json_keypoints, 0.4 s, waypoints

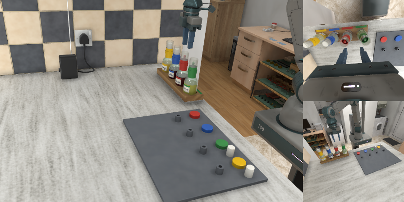R 397 -363 242, 0 -1 -100, -1 100 -1, 39. Camera 961 712 603, -32 -82 -47, -94 33 6
{"arm": {"points": [396.8, -361.5, 361.8, 397.1, -392.7, 242.1, 396.3, -333.3, 241.4]}}

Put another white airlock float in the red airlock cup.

{"arm": {"points": [410.0, -207.7, 339.5, 409.9, -237.8, 219.7, 409.6, -178.4, 219.4]}}
